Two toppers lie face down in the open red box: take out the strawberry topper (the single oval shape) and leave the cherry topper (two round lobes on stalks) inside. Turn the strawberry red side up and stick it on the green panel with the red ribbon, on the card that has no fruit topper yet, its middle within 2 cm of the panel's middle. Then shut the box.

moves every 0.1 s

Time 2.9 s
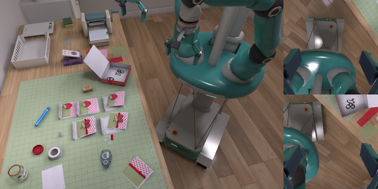C550 R492619465500600500416500554096e544569514 L537620394500600500415500553096e605577411

R500499500500500500494 L500499500
R497505500500498500500
R493514500500496500483
R487526499500493500500
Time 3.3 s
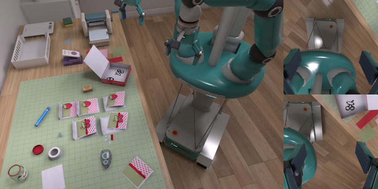C550 R490623465500600500414500550079e544569514 L537620393500600500415500553096e605577411

R480537498500490500484
R477543497500488500500
R477544497500488501482
R477544498500488501500
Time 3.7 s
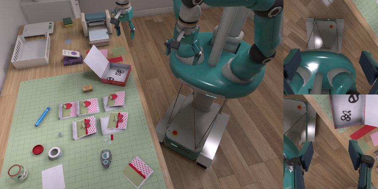C550 R481642463500600500406500535057e537568507 L537620393500600500415500553096e605577411

R477544498500488501483
R477544498500487501500
R477544498500487501486
R477544497499488501500
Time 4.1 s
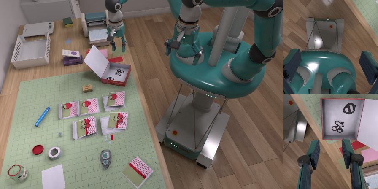C550 R471662462500600500401500516037e526571500 L537620393500600500415500553096e605577411

R477544497499488501500
R476544498500488501500
R477544498500488501500
R477543497500488501500
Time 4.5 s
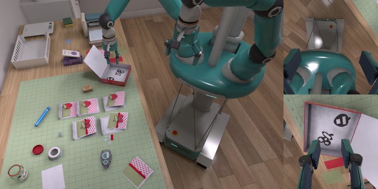C550 R461682461500600500400500499037e511579493 L537620393500600500415500553096e605577411

R477542497500488501500
R481534498500490501500
R488522499500493501500
R495510499
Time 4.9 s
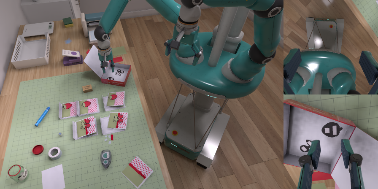C550 R454695460500600500401500486037e500588489 L537620393500600500415500553096e605577411

R498502500
R499499500500500500500
hold
R501499500
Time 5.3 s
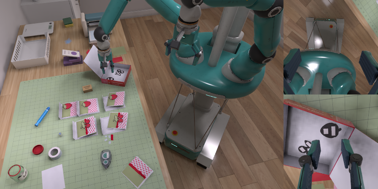C550 R453695460500600500401500486037e499589489 L537620393500600500415500553096e605577411

R501502501
R501506501
R501513500
R501520500
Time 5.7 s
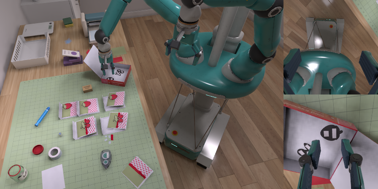C550 R454700460500600500401500486037e498590488 L537620393500600500415500553096e605577411

R502523501
R502521501
R501516500
R501509500
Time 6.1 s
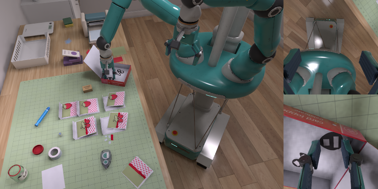C550 R454708460500600500401500486037e494595487 L537620393500600500415500553096e605577411

R500503500
R500500501
hold
hold
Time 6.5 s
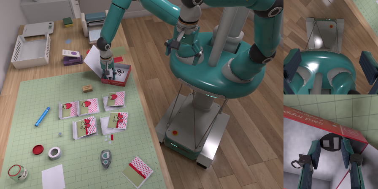C550 R454709461500600500401500486037e493596487 L537620393500600500415500553096e605577411

hold
hold
hold
R501498500
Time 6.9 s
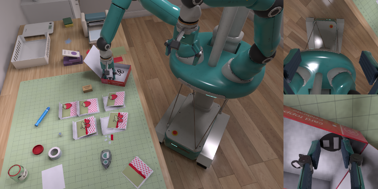C550 R454709461500600500401500486037e493596487 L537620393500600500415500553096e605577411

hold
hold
R500498501
R500499501
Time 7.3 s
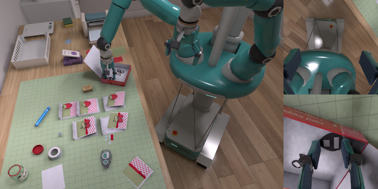C550 R454709461500600500401500486037e494596487 L537620393500600500415500553096e605577411

R500500501
R500501500500499500500
hold
R500500500
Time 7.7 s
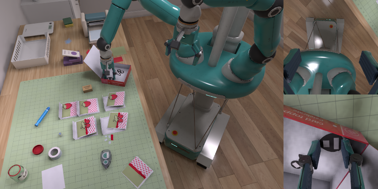C550 R454709461500600500401500485037e493596487 L537620393500600500415500553096e605577411

hold
R500500501
hold
R501500500
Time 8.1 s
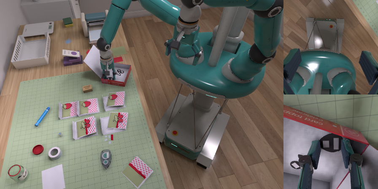C550 R454710461500600500401500485037e493596486 L537620393500600500415500553096e605577411

R501500500
hold
R500500501
hold
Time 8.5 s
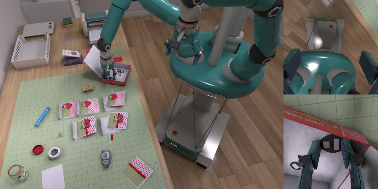C550 R454710461500600500401500485037e493597486 L537620393500600500415500553096e605577411

hold
R500500500
hold
hold
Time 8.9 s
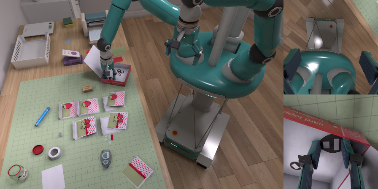C550 R454710461500600500401500485037e493597486 L537620393500600500415500553096e605577411

R500499500
hold
hold
hold
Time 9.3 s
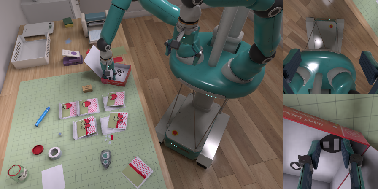C550 R454710461500600500401500485037e493597486 L537620393500600500415500553096e605577411

hold
hold
hold
R500499500500500500489
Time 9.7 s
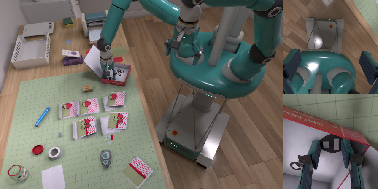C550 R454710461500600500401500485037e493597486 L537620393500600500415500553096e605577411

hold
hold
R501499501
R501499501
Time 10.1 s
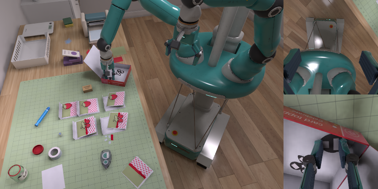C550 R454710461500600500401500485027e493597486 L537620393500600500415500553096e605577411

hold
hold
R500497500
R500493500
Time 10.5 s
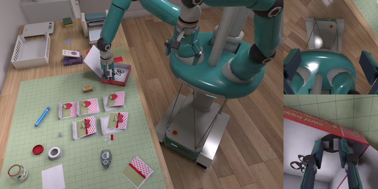C550 R454710461500600500401500485027e493596486 L537620393500600500415500553096e605577411

R500486500
R501479500
R501473500
R501471501
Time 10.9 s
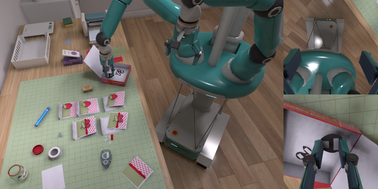C550 R454700461500600500401500485027e497592488 L537620393500600500415500553096e605577411

R500476501
R500483500
R500491500
hold
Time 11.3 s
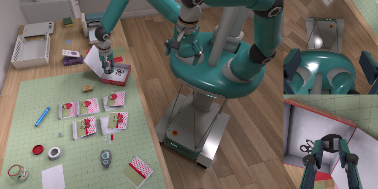C550 R455695461500600500401500485027e500588489 L537620393500600500415500553096e605577411

hold
R503496493496500498500 L497502498502499503497
R507493485492500496500 L493507495504498506491
R512489477489500494500 L490511491507497509500
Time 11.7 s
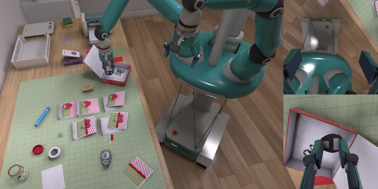C550 R457693456504600493401503485027e501588489 L535623392495600504415493552091e606577410

R515487473486500493500 L488514490508496512486
R516486470484500492500 L486515489509496513500
R516486469484500491500 L486515490510496514494
R516486469484500491500 L485516489510496514500
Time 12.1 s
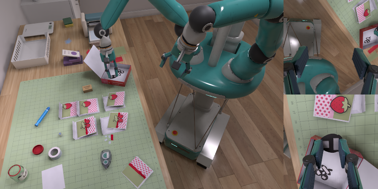C550 R463687443515594471402511484027e502587489 L529630387475595518415470544074e610578404

R516486469484500491500 L485516488509496514493
R516485469484501491500 L486515489509496514500
R517485469483501491500 L486514489509496514494
R517485469483500491500 L486514489510496514500
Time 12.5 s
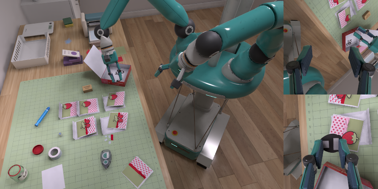C550 R470682430526582450404519481027e501587489 L523637382455585528421448533063e613580398

R517485469483500491500 L485515489510496514493
R516485470484500491500 L485515488509495514500
R516485471484500491500 L486516488509495513494
R517485470484500491500 L487515489510496513500
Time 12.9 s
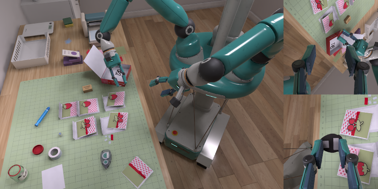C550 R477675416536564432407526475027e500589487 L516644377438570536432429519052e613584391

R517485469483500491500 L486514489509496513500
R516485470483501491500 L486515488509496514500
R516485471484501491500 L486515488509496514500
R516485471484500492500 L486515488510495514500
